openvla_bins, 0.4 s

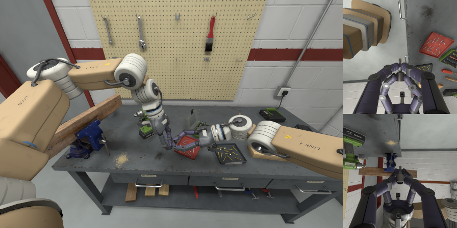R 14 111 467, -90 27 33, -14 54 -83, 11, tips 0 -13 145, 0 14 146. L -6 124 477, 31 82 47, 14 -53 84, 1, tips 0 10 145, 0 -8 146. Camera 627, 0 -83 -55

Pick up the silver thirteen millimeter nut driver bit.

128 128 128 128 128 128 1 128 128 129 128 128 128 127 127 127 128 128 128 6 128 138 132 128 115 133
